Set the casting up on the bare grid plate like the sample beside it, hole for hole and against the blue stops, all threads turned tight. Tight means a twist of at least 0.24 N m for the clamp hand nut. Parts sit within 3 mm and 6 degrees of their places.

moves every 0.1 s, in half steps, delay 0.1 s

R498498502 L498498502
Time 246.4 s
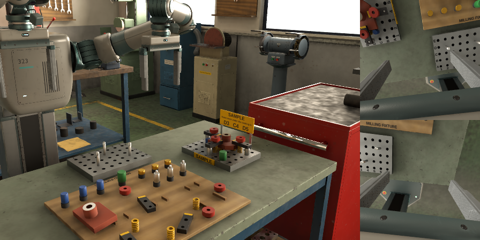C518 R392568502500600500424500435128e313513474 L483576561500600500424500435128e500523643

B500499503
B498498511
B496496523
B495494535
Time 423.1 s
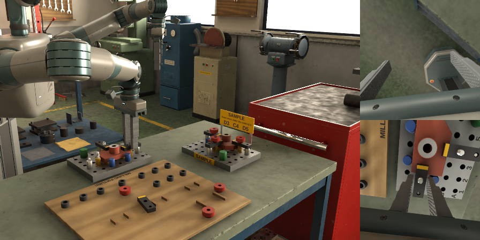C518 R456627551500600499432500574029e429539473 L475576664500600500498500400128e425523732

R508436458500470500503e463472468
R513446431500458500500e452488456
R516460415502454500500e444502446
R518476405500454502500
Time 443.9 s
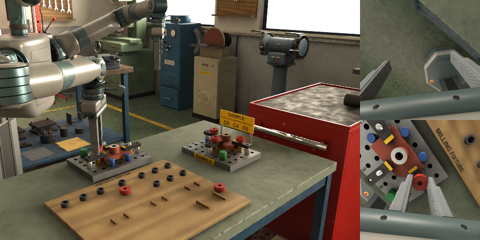C518 R431622528500600500496500400031e401550449 L475576664500600500498500400128e426523732

R498502500500586500500
R498502500500616500500
R498502500500628500500e502496502
R498502500500630500500
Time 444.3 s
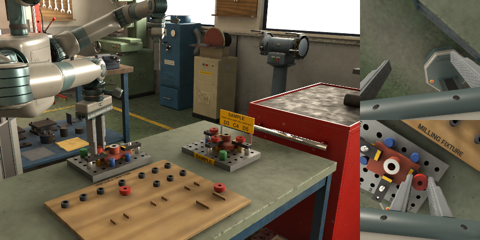C518 R431623528500600500449500414031e401550449 L475576664500600500498500400128e426523732

R498502500500630500500
R498502500500630500500e504498504
R498502500500632500500
R498502500500632500500
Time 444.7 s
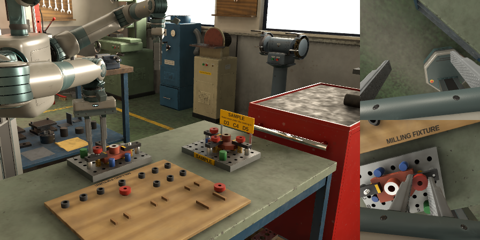C518 R431623528500600500403500475031e401549449 L475576664500600500498500400128e426523732

R498502500500632500500e504498504
R498502500500630500500
R498502500500630500500
R498502500500632500500e502498500
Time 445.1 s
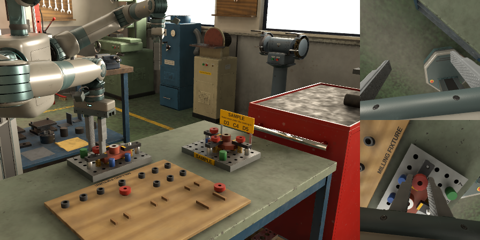C518 R431623528500600500413500550031e402548449 L475576664500600500498500400128e426523732

R498502500500632500500
R498502500500632500500
R498502500500630500500e502500500
R498502500500630500500
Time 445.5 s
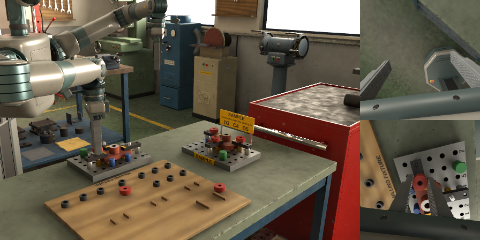C518 R431623528500600500474500597031e402548449 L475576664500600500498500400128e426523732

R498502500500632500500e502494502
R498502500500632500500
R498502500500632500500
R498502500500630500500e502500500
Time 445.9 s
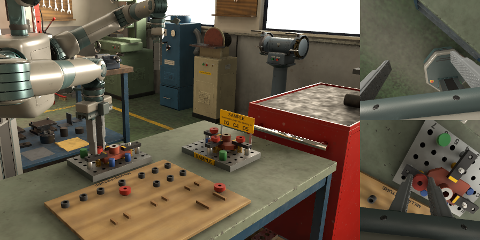C518 R431623528500600500550500587031e402547449 L475576664500600500498500400128e426523732

R498502500500632500500
R498502500500632500500e500496498
R498502500500624500500
R498502500500588500500
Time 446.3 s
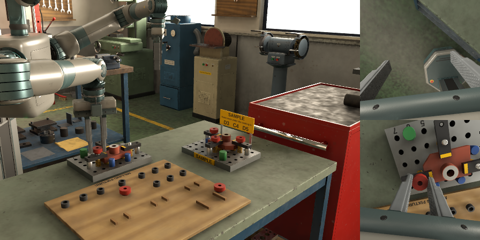C518 R431623528500600500596500526031e402547449 L475576664500600500498500400128e426523732

hold
hold
hold
hold
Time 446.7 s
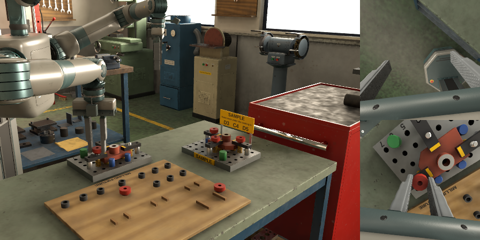C518 R431623528500600500600500498031e402547449 L475576664500600500498500400128e426523732

R498502500500502500511
hold
hold
hold
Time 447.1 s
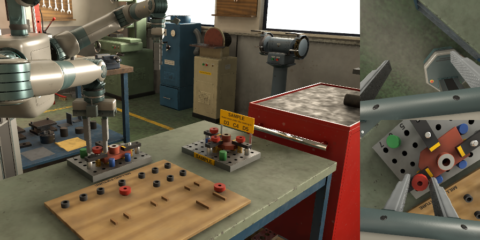C518 R432624528500600500600500497042e402547449 L475576664500600500498500400128e426523732

R496498500500492500500
R498498500500452500500
R498498500500408500500e502500500
R498498500500376500500
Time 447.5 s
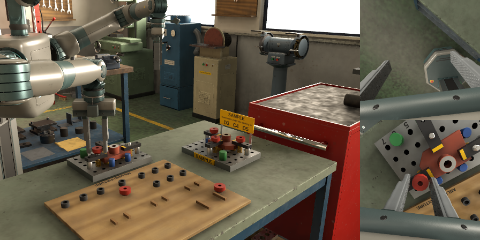C518 R431623528500600500599500512042e402548449 L475576664500600500498500400128e426523732

R498498500500366500500e502500500
R498498502500364500500
R498498502500362500500e502500498
R498498502502362500500
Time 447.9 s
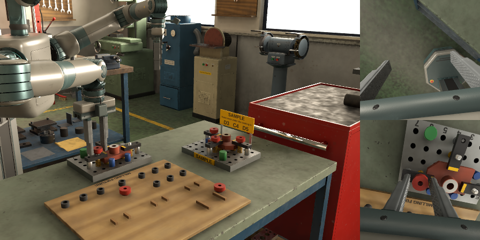C518 R431623528499600500561501579042e402548449 L475576664500600500498500400128e426523732

R498498500502362500500
R498498500500362500500e502500500
R498498500500362498500
R498498500500362498500
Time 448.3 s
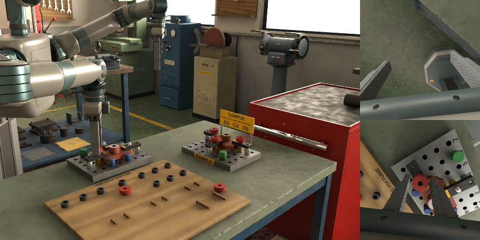C518 R431623528499600500482500598042e402548449 L475576664500600500498500400128e426523732

R498498500500362500500e500500498
R498498500500362500500
R498498502500362500500
R498498502500362500500
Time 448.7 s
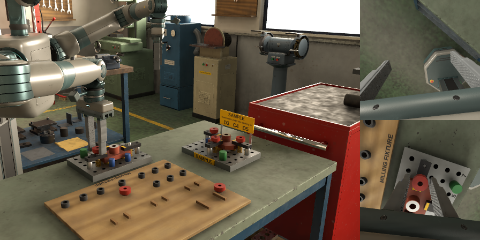C518 R431623528500600500415500553042e402548449 L475576664500600500498500400128e426523732

R498498500500362500500e502502502
R498498500500362500500
R498498500500362500500
R498498502500362500500e502502500
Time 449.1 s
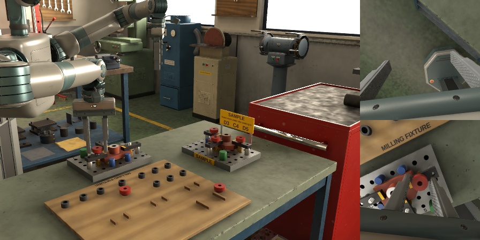C518 R431623528500600500404500473042e402549449 L475576664500600500498500400128e426523732

R498498500500362500500
R498498500500362500500
R498498500500362500500e502500502
R498498500500362500500
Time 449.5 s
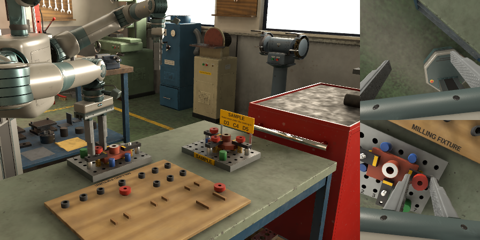C518 R431623528500600500455500411042e401550449 L475576664500600500498500400128e426523732

R498498500500362500500
R498498502500362500500e504502502
R498498500500362500500
R498496500500362498500
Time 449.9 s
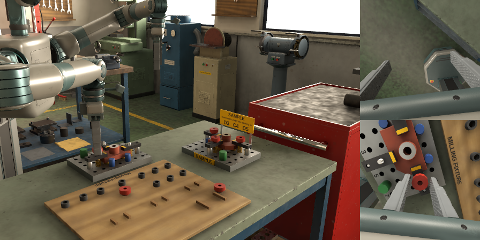C518 R431623528500600500536500407042e401550449 L475576664500600500498500400128e426523732

R498498500500370498500e502502502
R498498500500408498500
hold
R498498502500486500500
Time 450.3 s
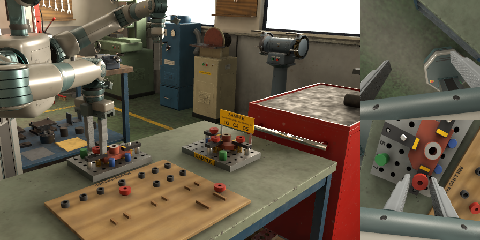C518 R431623528500600500587500451042e401550449 L475576664500600500498500400128e426523732

R498498502500498500481
hold
R498498500
hold
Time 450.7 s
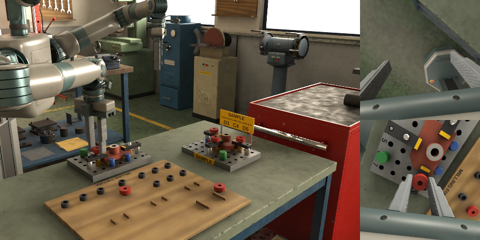C518 R431623528500600501589500453033e401550449 L475576664500600500498500400128e426523732

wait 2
R498498500500546500500
R498498500500592500500
R498498500500628500500e502496502
R498498500500636500500
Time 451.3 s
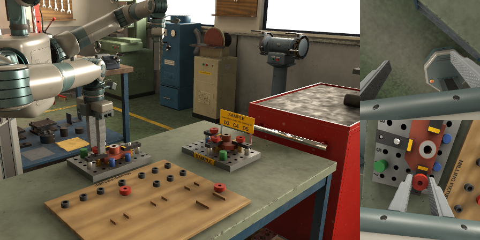C518 R431623528500600500569500428033e401551449 L475576664500600500498500400128e426523732

R498498500500638500500
R498498500500638500500e504496504
R498498500500638502500
R498498500500638502500
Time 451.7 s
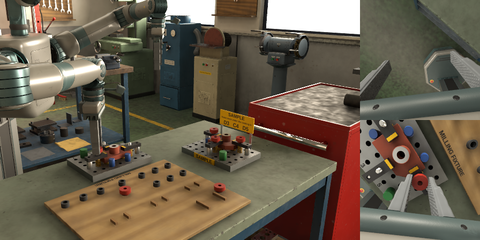C518 R431623528501600500494500400033e401550449 L475576664500600500498500400128e426523732

R498498500500638500500e504494504
R498498500500638500500
R498498500500638500500
R498498500500638500500e502494502
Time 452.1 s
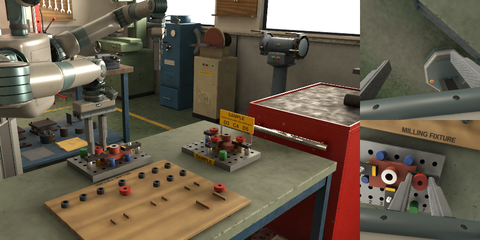C518 R431623528500600500422500437033e401549449 L475576664500600500498500400128e426523732

R498498500500638500500
R498498500500638500500
R498498500500638500500
R498498500500638500500e504498504
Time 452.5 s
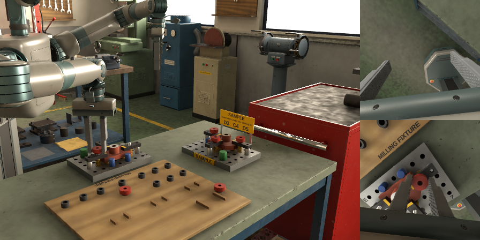C518 R431623528500600500401500515033e401549449 L475576664500600500498500400128e426523732

R498498500500638500500
R498498500500638500500e502492502
R498498500500638500500
R498498500500640500500
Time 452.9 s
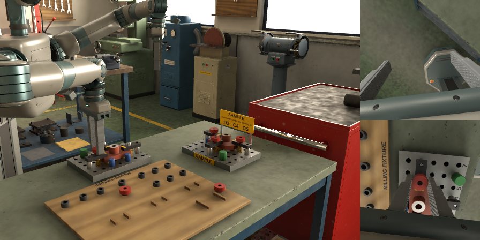C518 R431623528500600500445500583033e402548449 L475576664500600500498500400128e426523732

R498498500500640500500e502496502
R498498500500638500500
R498498500500638500500
R498498500500638500500e502494502
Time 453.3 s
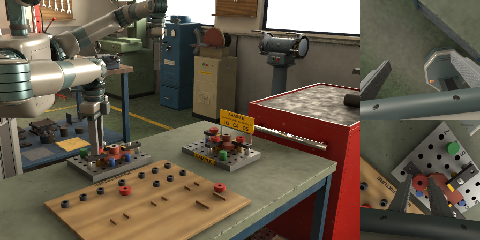C518 R431623528500600500525500597033e402548449 L475576664500600500498500400128e426523732

R498498500500638500500
R498498500500638500500
R498498500500638500500
R498498500500630500500e502498502
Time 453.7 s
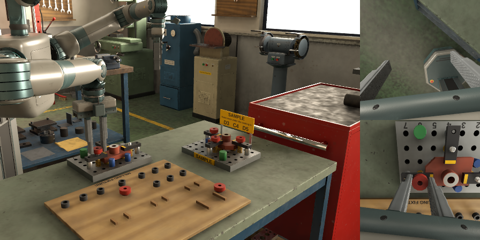C518 R431623528500600500588500547033e402547449 L475576664500600500498500400128e426523732

R498498500500592500500
R498498500500548500500
hold
hold
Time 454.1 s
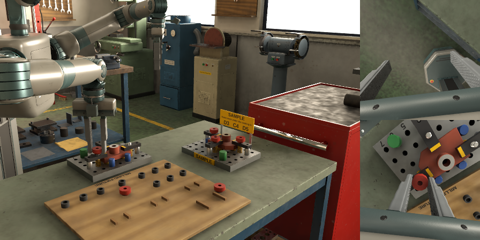C518 R431623528500600500600500498033e402547449 L475576664500600500498500400128e426523732

hold
R498498500500500500510
R498498500500500500508
hold
hold
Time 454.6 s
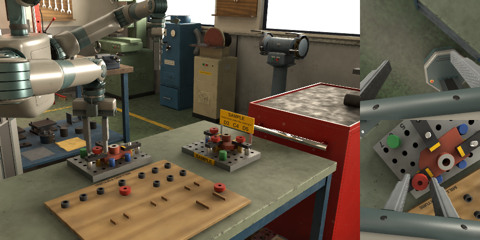C518 R431623528500600500600500498042e402547449 L475576664500600500498500400128e426523732

R498498502500492500500
R498498502500454500500
R498498500500410500500e502500500
R498498500500378500500
